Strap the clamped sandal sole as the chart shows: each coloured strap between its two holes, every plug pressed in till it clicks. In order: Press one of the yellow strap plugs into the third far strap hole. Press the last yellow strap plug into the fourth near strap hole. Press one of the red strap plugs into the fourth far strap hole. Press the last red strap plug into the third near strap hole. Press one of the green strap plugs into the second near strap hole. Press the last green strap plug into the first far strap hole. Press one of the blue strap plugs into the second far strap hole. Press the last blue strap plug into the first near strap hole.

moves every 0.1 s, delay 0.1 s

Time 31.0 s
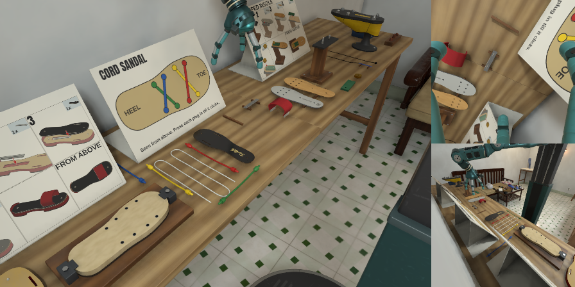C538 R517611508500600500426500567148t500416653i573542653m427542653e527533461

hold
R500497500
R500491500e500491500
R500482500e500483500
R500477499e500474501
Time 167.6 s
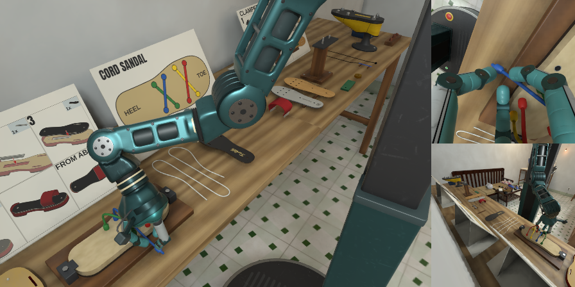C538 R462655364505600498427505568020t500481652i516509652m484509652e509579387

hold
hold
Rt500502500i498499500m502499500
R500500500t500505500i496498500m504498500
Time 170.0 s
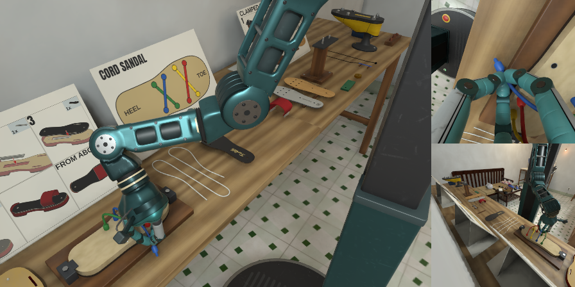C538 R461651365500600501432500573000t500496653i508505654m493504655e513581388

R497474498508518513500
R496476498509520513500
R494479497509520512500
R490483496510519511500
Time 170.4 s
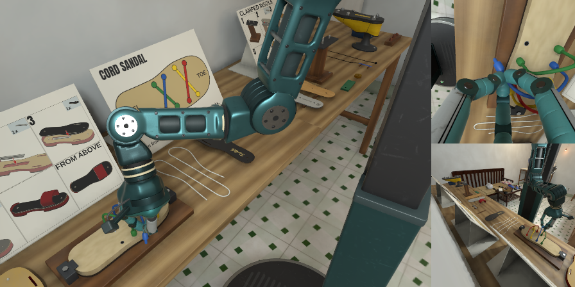C538 R459642364485598514454481587000t500496653i508505654m493504655e523583388

R485489494512519511500
R481496493513519510500
R478504492513520509500
R478510492512519508500
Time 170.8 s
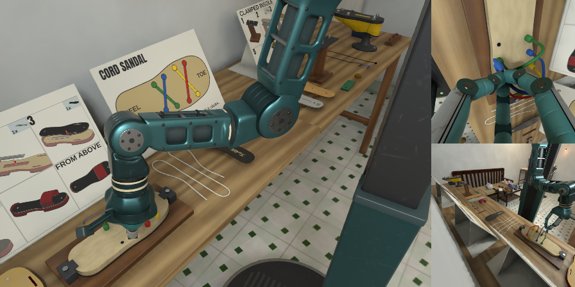C538 R451638362478589540489457589000t500496653i508505654m492504655e521583383

R484514494510514506500
R490515496507509504500
R496509498504505502500
R500503500
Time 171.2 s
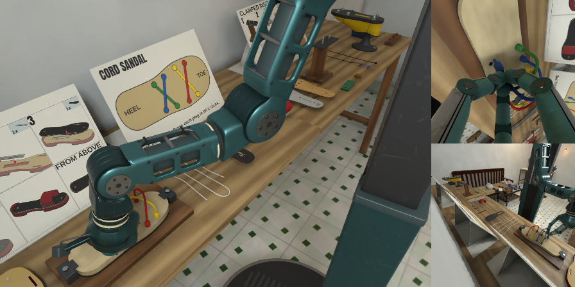C538 R446644361480582553506447584000t500496653i508505654m492504655e516580378

hold
hold
hold
hold
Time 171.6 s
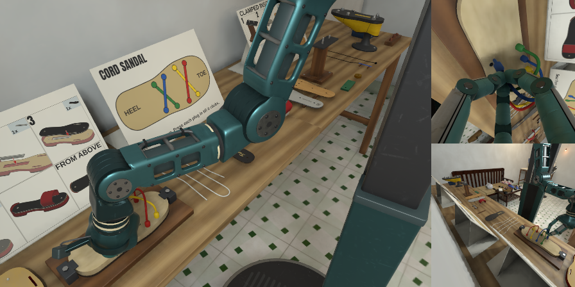C538 R446644361480582554506446584000t500496653i508505654m492504655e515580378

R499499500502500493500
R498499500504500485500
R498499499505500484500
R499499499504500486500
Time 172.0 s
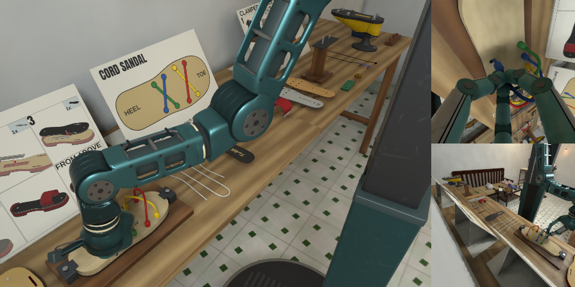C538 R446644361494581558497442581000t500496653i508505654m492504655e506576373

R499499500502500491500
hold
hold
hold
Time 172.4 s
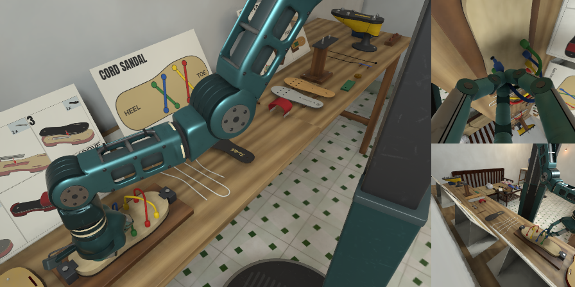C538 R446643361500580560492441580000t500496653i508505654m492504655e501573371

hold
hold
hold
R500502499
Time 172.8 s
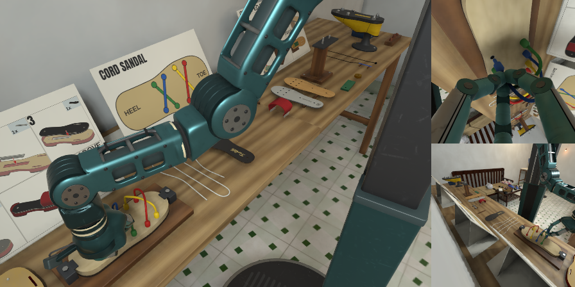C538 R446643361500580559492441580000t500496653i508505654m492504655e501573371

R501503499
R501504500
R500504501
R500504501
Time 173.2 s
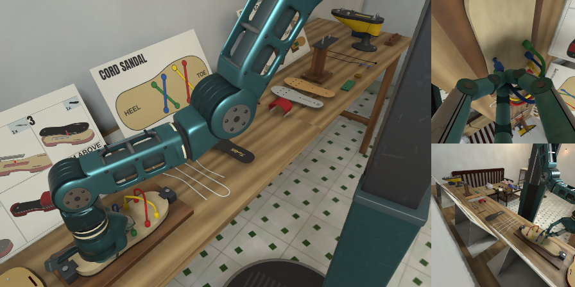C538 R446645361500580560492441580000t500496653i508505654m492504655e501573371

R500503501
R500503500
Rm520488487
Rt500507495i487493491m514492490
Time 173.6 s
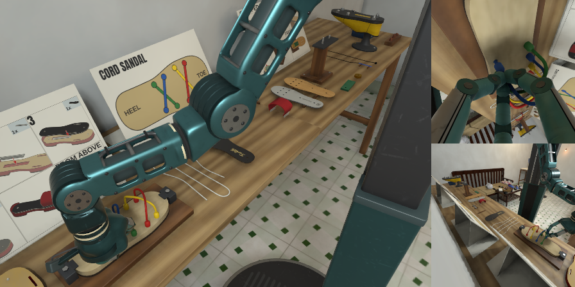C538 R446646361500580560493441580000t500496653i508505654m492504655e501573371

Rt500496498i497498496m503498495
Rt500489500i504503498m495503497
Rt500488501i506503499m494503498
Ri506503500m495503498
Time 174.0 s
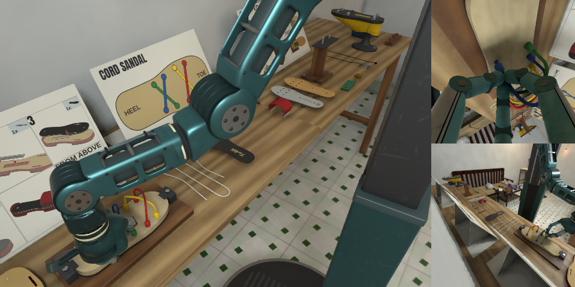C538 R446646361500580560492441580009t500487652i511506652m489506653e501573371

Rt500497500
Ri501500500m499500500
hold
hold
R500500500499500500500
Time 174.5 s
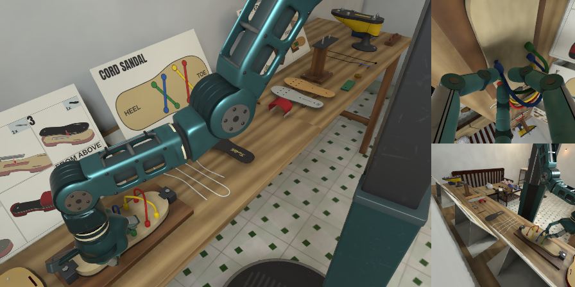C538 R446646361500580559492441580015t500485652i514508652m486508652e501573371

R499500502492502500500
R498500505485504501500
R499500506482504501500
R499500506482504500500
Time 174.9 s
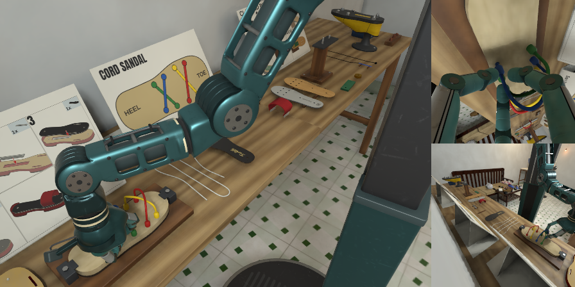C538 R446646362502590544497457590015t500485652i514508652m487508652e504576377

R498501505484505500500
R498501504486504500500
R499501502492502500500
hold
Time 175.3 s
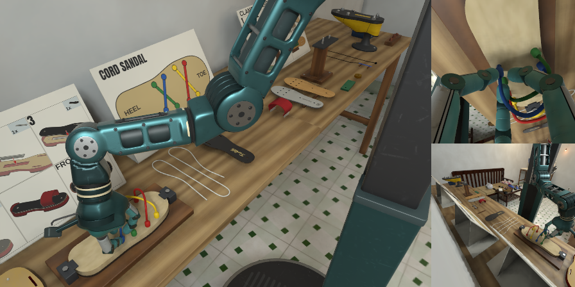C538 R445647363503597525502475597015t500485652i514508652m487508652e506578383

hold
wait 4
R501501500
hold
hold
